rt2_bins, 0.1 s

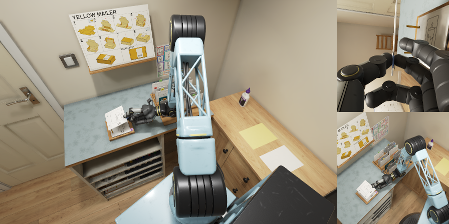R 641 -52 135, 56 80 -21, -5 -23 -97, 0, tips 0 -10 175, 30 19 178, 0 10 175, -30 -25 119. Camera 0 154 906, 51 -41 -76, -63 -78 0

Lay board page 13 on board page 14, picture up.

0 128 128 123 129 128 128 255 128 128 128 128 128 128 128 128 128 128 128 128
